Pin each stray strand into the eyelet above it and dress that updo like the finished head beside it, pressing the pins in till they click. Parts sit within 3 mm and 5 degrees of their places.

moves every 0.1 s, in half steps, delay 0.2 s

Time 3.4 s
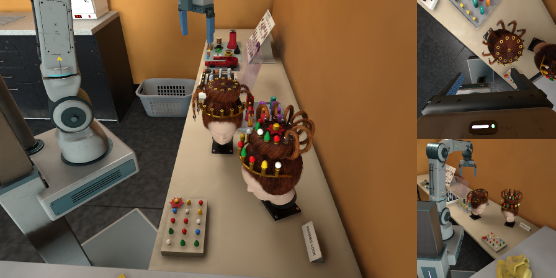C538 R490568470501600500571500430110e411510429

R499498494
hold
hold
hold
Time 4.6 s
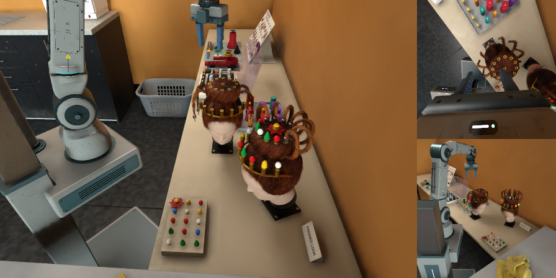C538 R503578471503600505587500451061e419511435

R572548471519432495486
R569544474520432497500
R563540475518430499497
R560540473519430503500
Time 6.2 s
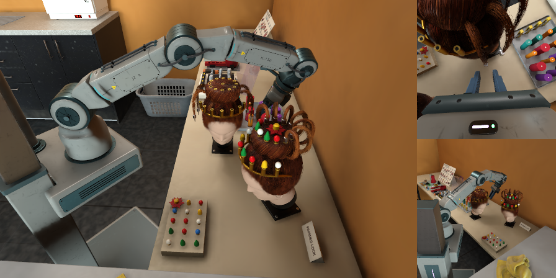C538 R542631452455587520541500591028e484562428

hold
R487508506
R474518513
R468520516
R472518513
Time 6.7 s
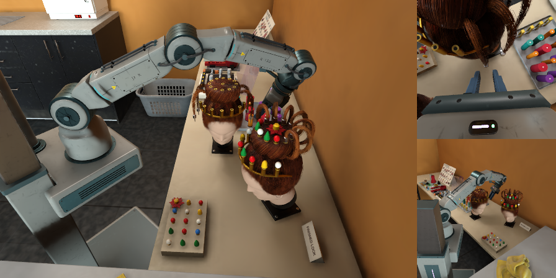C538 R541631452455587520540500591028e483561428

R483512507
hold
hold
R500498500500500500472
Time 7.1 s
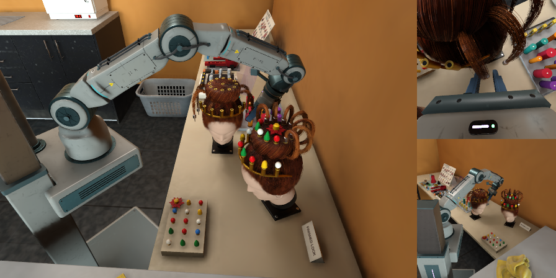C538 R536635455455587520540500591028e481556429

hold
R500500500
hold
hold
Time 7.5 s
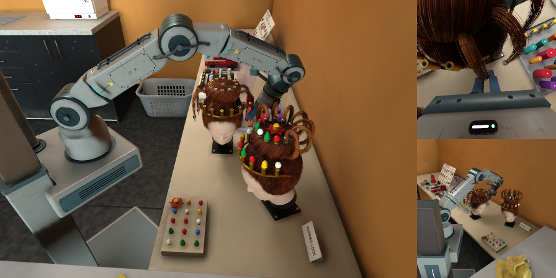C538 R536635455455587520540500591011e481556429

hold
R502478500
R504450499
R504418499
R506396497
R504396497
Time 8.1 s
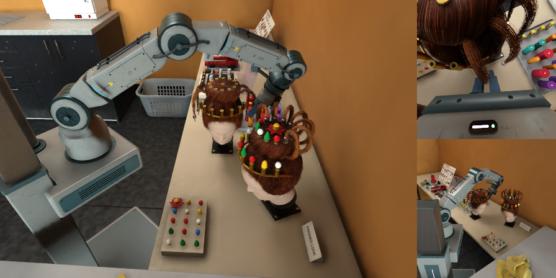C538 R536631455455587520540500591011e480555429

R502410498500504500500
R500434500500526500500
R500452498500552500500
R497462496500566502500e458446483
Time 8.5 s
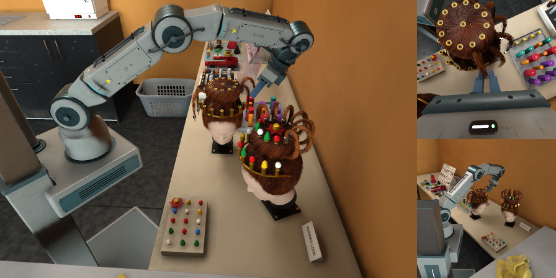C538 R537610454456587520541500591011e477550429

R496464499500570502500
R496466501500570500500
R494464499500570498500
R489466498500572500500
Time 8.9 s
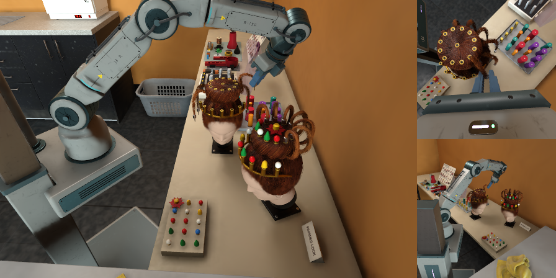C538 R536601454468587538576500565011e469539425

R486470500500572500500
R482476501500572500500
R478482500500570500500
R473488499500570500500
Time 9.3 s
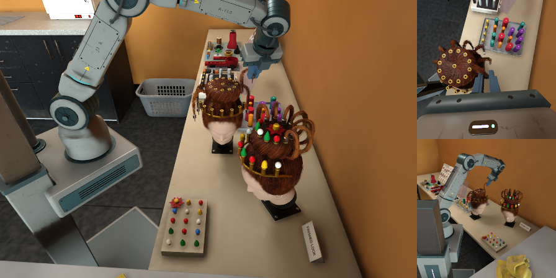C538 R534593454496587549599499510011e449523424

R470492501500572500500
R464494504500572500500
R460494503500570500500
R460494505502570500500
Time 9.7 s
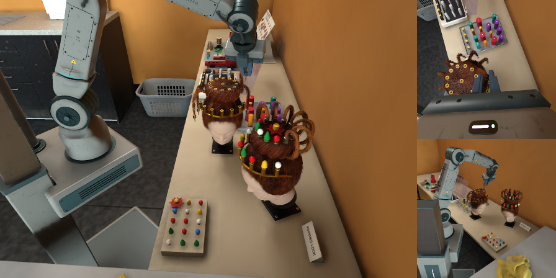C538 R529592454518587546593499464011e435516426

R460494505502570500500
R459492507502566500500
R465502506500564500500
R471508507500562500500
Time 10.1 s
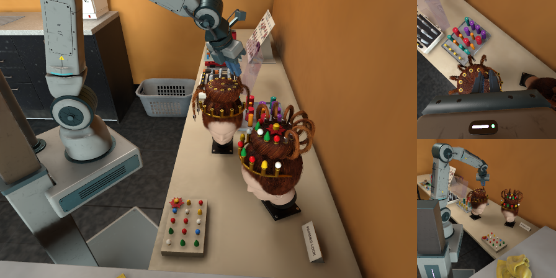C538 R521592455540586531562499422011e416510427

R471508507500558500500
R476504504502546500500
R488500502502526500500
R506500499
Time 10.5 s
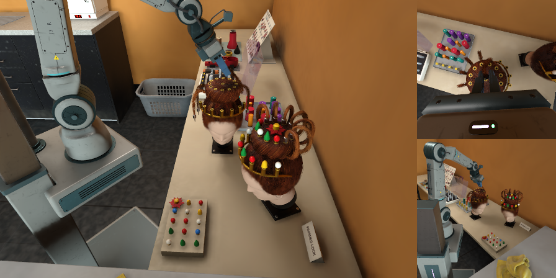C538 R514593456550586511522500403011e407509427

R528500497
R542500497
R548500498
R540500497
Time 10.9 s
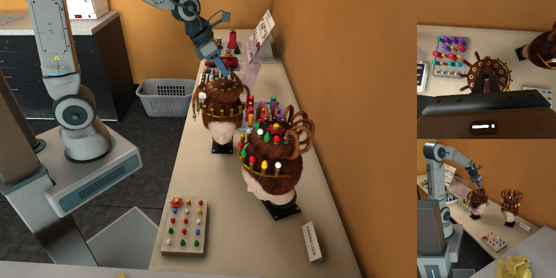C538 R515593456551586506511500401011e408509428

R522500496
hold
R500500500
hold
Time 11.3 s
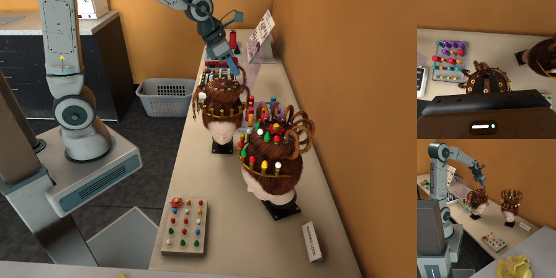C538 R523593455551586506511501401011e415510430

hold
R500506500498500502500
R500516500
R500526502
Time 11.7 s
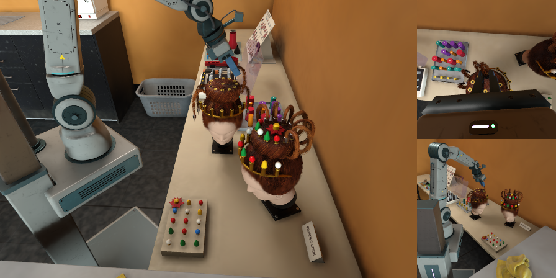C538 R523593455551586506511500401011e415510430

R500532500
R500534500
R498536500
hold
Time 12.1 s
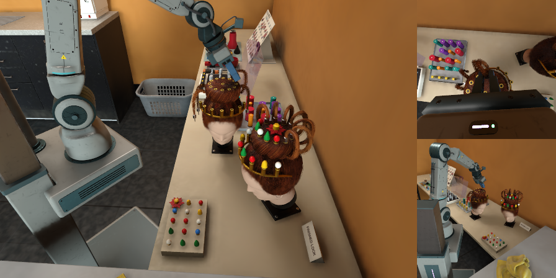C538 R523598455551586506511500401011e417510431

R496514501
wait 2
R496506501
R496502501500500502510
R496500501500500502507
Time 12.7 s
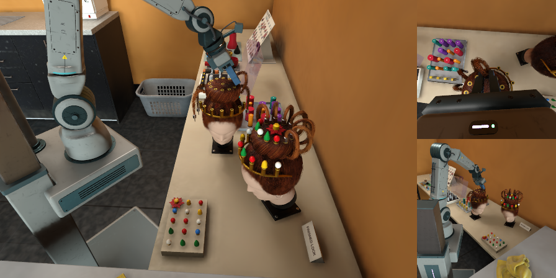C538 R523600456551586506511500401011e418511431

hold
hold
hold
hold
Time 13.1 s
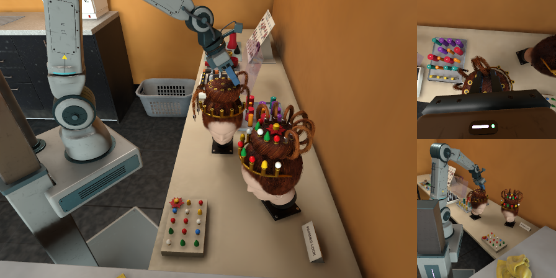C538 R523600456550586506511500401018e418511431

R489482498
R480462499500502500503
R479452508500510500500
R487458518500520500500
R509478541500534502500
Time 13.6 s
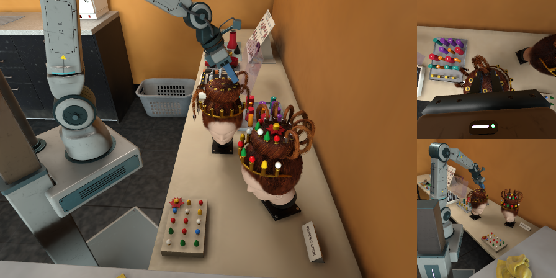C538 R521597455550586505511500401021e415510430

R528496558500550500505
R539516560498562500500
R539528552500570500500
R535532539500572498500e579540570
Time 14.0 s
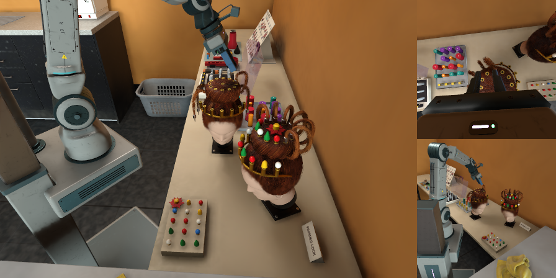C538 R523592465549587490480500402026e421512438

R532532531500572498500
R528534524500574500500
R524536520502574500503
R523538514500572498500
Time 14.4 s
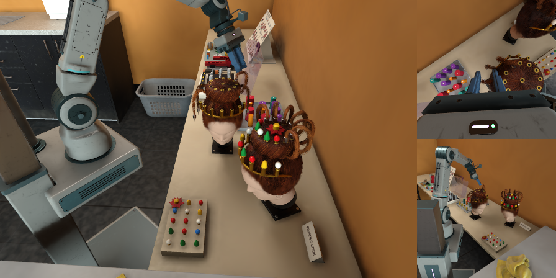C538 R530598473537587467433500426026e438522453

R522538510500572498500
R520542509500572500500
R519548505500572500500
R518554499500570500500
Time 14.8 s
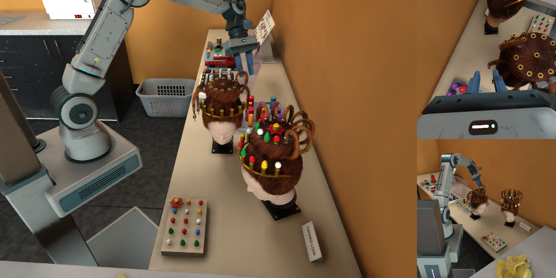C538 R534605476518587454406501465029e449533463

R515560495500570500500
R510572488500570500500
R503580483500566498500
R497572480500552498500
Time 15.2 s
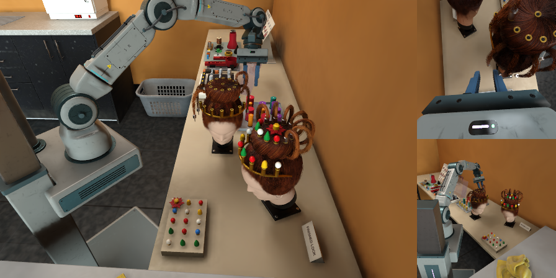C538 R538616476492587451402500517029e464552470

R493554481502534500500
R494530489502516500500
hold
hold
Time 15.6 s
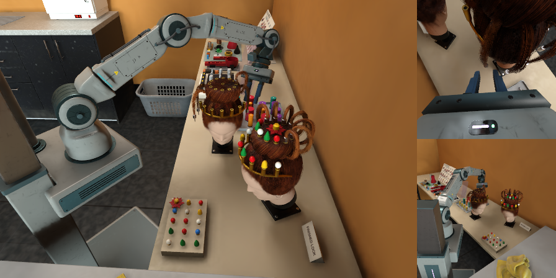C538 R538631473474587458416500554029e472563468

hold
R496506490
R491514481
R486516478e494478489
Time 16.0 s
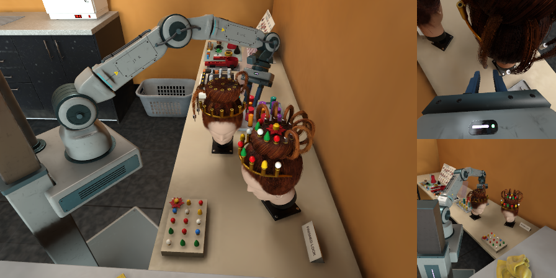C538 R538632472473587459417500555029e473563468

R486514480
R492508487
hold
hold
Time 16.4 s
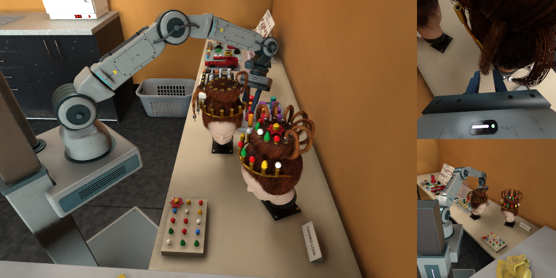C538 R535635468473587459417500555029e471559466

R500500500500500500471
R500500500
hold
hold
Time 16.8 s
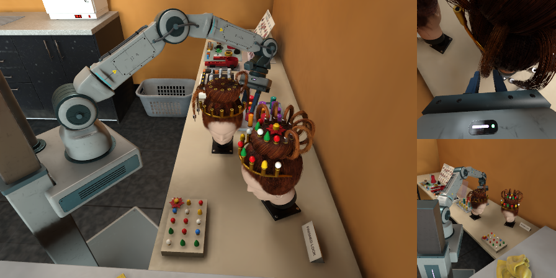C538 R535636467473587459417500555028e471559466

hold
hold
R500476502
R502446502
R502410502
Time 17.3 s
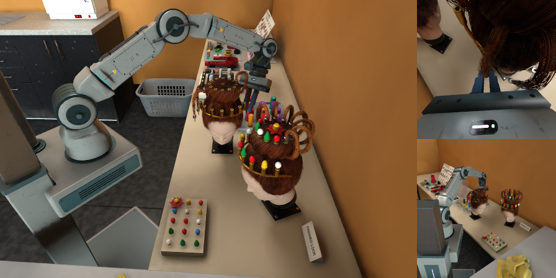C538 R535636468473587459417500555011e471559466

R502392502500498500500
R500398502498482502500
R496414501498462502500
R494428499500444500500
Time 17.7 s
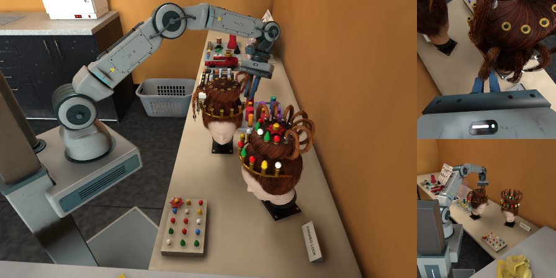C538 R535619468474587459416500555011e469554465

R491432497500432500500
R489434496500426500500
R485438495500424500500
R476448490500424500500e419418453
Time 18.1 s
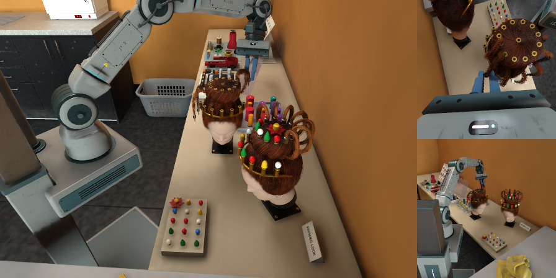C538 R534603468491587452402500520011e459542464

R467464487500424500500
R460482482500426500500
R450494478500430500500
R438502470500446500500
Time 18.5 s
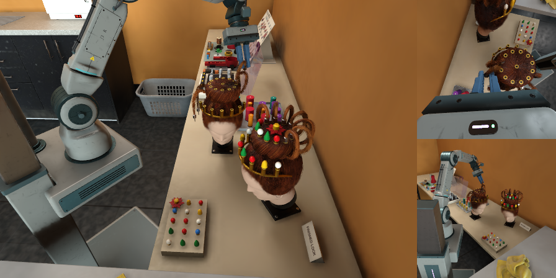C538 R529592466518587454407500464011e442525455

R430506461500464500500
R434504461498484500500
R446506469500496502500
R473506482500500502500
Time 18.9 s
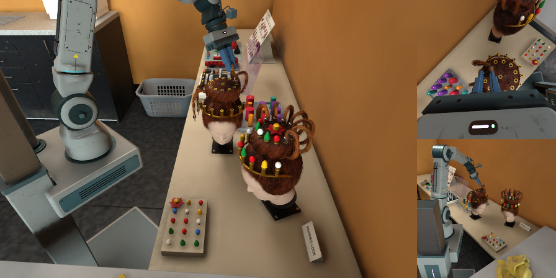C538 R517592459536586465430501429011e423513441

R495502493
R520500509
R542500521
R553500527
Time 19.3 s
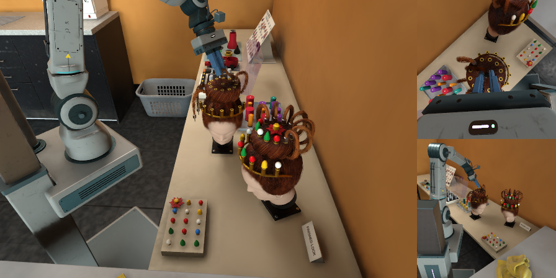C538 R510593455537587466432501427011e417511437

R551502526
R531500515
R511500504
hold
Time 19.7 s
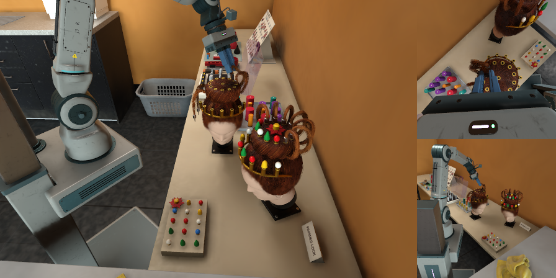C538 R521593461536587466431500428011e426515443

hold
R500508500
R500516500
R500526500
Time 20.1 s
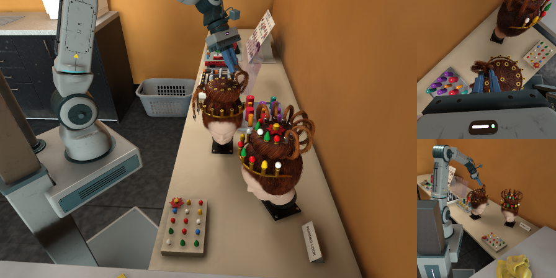C538 R521593461537587466431501427011e426515443

R500534500
R500534500
R500532500
R498524500
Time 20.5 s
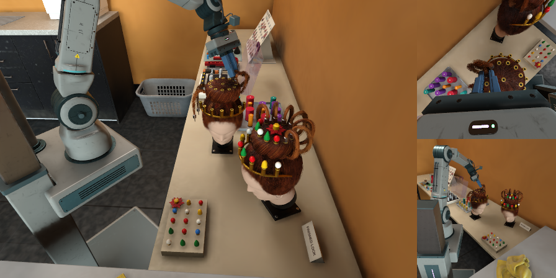C538 R521598461537586466431501427011e427515444

hold
hold
R500508500
R500502500501500504510
R500500500500500502507
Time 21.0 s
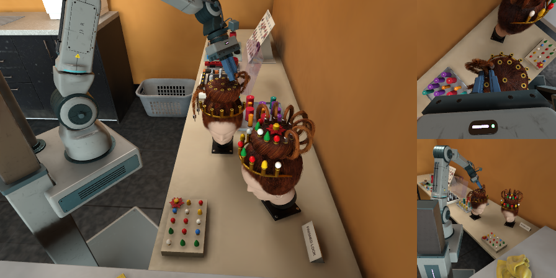C538 R521600461538586466431501427011e428516445

hold
hold
hold
hold
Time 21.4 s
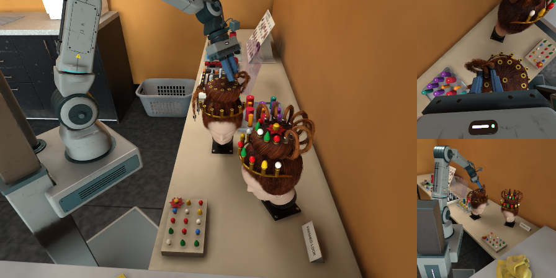C538 R521600461537586466431501427018e428516445

R491480508
R485462517500502500500
R482460527500508500500
R488474539500516500505
R503506554500532502500
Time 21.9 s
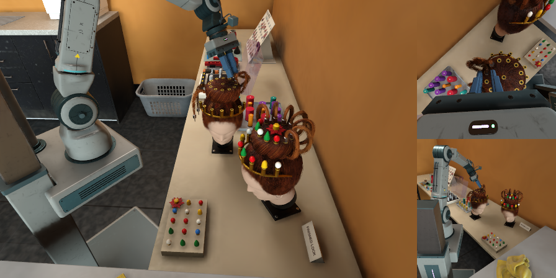C538 R520596462537586466431501428018e426515444

R516536566500548500508
R523552563498560500500
R525554550500568500500
R523552539500572500500e584580563
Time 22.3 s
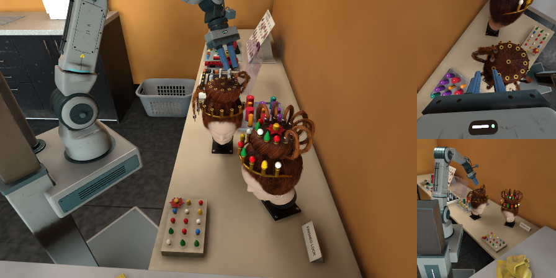C538 R520598475525587457413501450026e437523458

R524554530500574500500
R524558524500572500500
R524564520500572500503
R522576510500568500500
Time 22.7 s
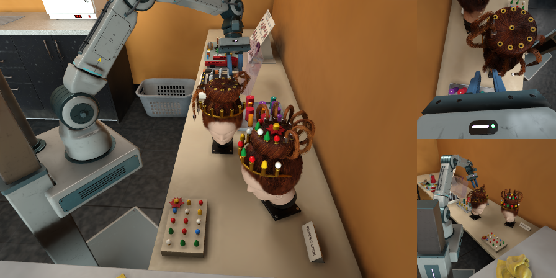C538 R525608483503587450400500495026e450537468

R520586499500562500500
R508576488502546500500
R497556484502528498503
R494528489500512498503
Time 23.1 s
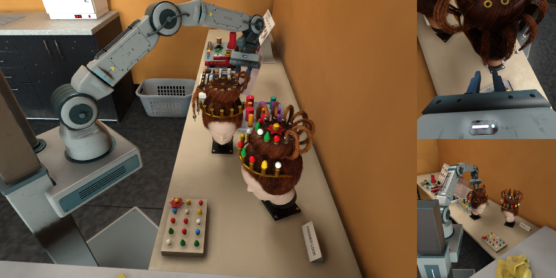C538 R530624485478587455410500544026e465557473

R497510496
R500502500500500500500
R500498500
hold
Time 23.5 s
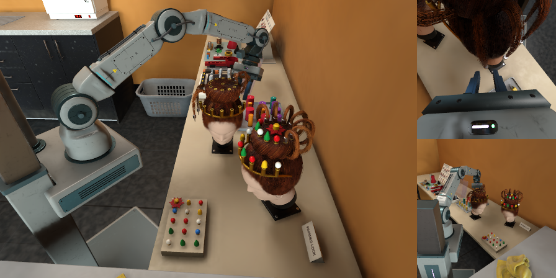C538 R529631483473587459417500555029e468560472

hold
hold
R494508491
R489514482
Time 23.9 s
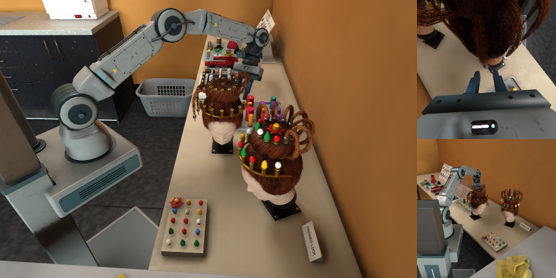C538 R529631483473587459417500555029e468560472

R486518478
R486516480
R492510487
hold
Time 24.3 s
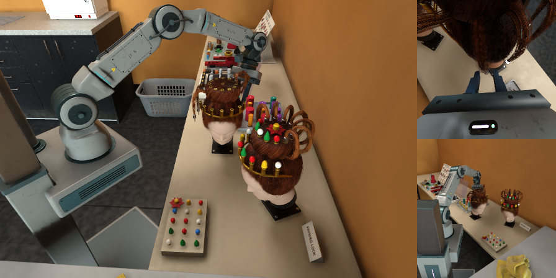C538 R527634480473587459417500555029e467557472

hold
R500500500500500500471
hold
hold
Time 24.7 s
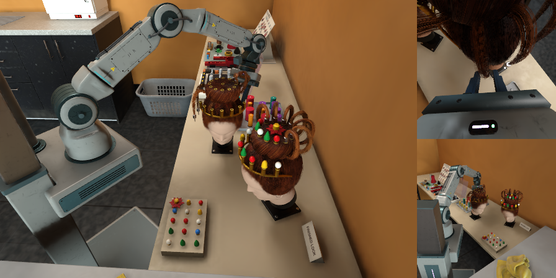C538 R526635479473587459417500555015e466556471

hold
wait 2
R500474502
R500446502
R500414502
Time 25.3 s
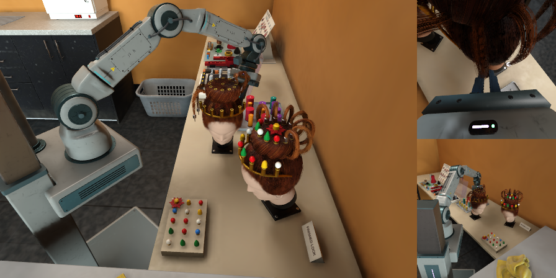C538 R526635479473587459417500555011e466556471

R500398502500498500500
R500406500500484502500
R498430498500466502500e476464490
R498446498500446500500e462450490
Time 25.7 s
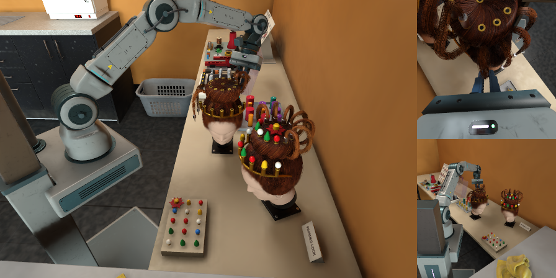C538 R526614479475587458414500551011e462549469

R495450497500432498500e447440489
R493450495500426498500e438434482
R495450493500424500500e436434472
R494452491500424500500e437432462
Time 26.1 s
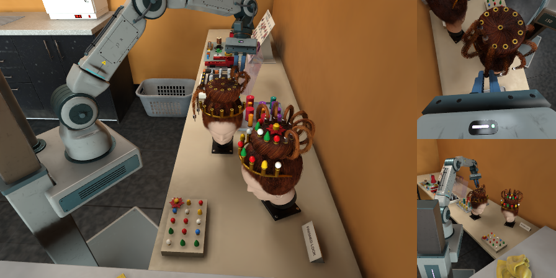C538 R526605478493587451401500514011e455540467

R490454488500424500500e433434453
R485462484500424500500e431438443
R484470480500424500500
R484480478500426500500
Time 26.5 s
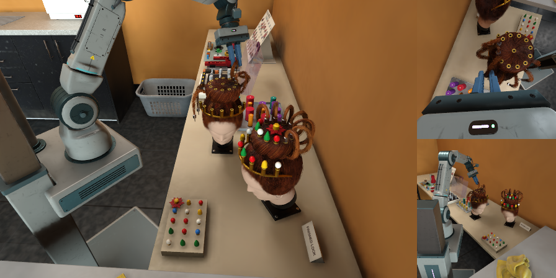C538 R524595476521587455409501459011e441526459

R481488475500426500500
R476496468500424500500
R473502460500428500500
R469504451500448500500
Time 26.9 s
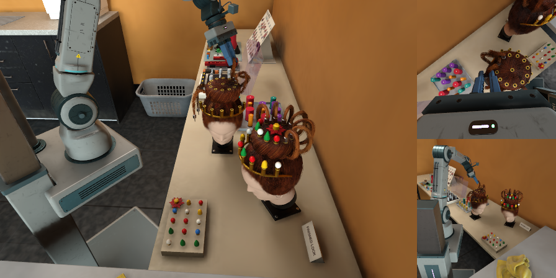C538 R520591471542586473445500416011e426515445

R466508443500470500500
R468510443500486500500
R473508448
R484504468
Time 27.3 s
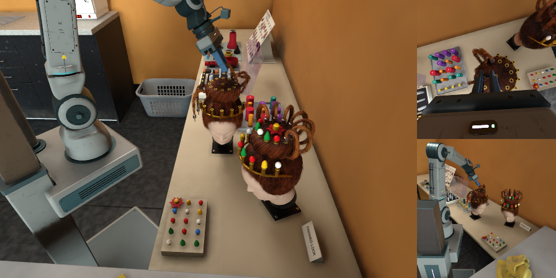C538 R513592460550586488476500403011e413510432

R497502492
R514500520
R527500540
R535500551
